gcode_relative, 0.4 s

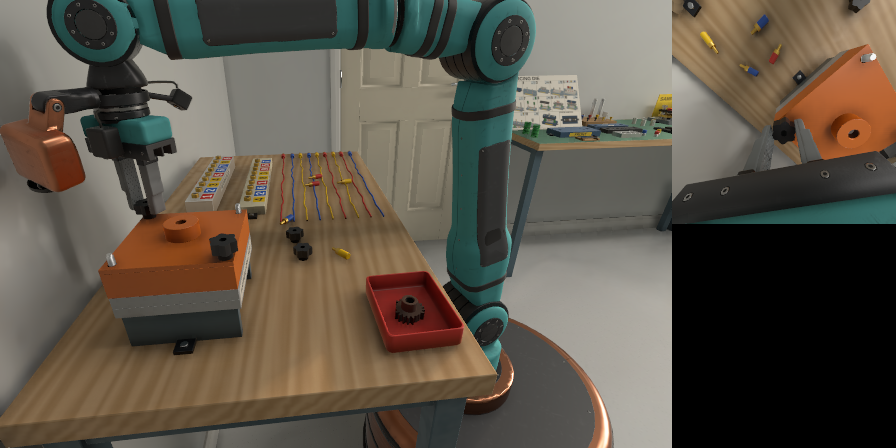R 618 296 144, 0 0 -100, -97 24 0, 30. Camera 273 731 349, 14 -88 -45, -99 -15 -1

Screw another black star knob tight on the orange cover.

G91 G1 X-0.3 Y0.0 Z-0.7 A0.0 B0.0 C44.5 S39.6
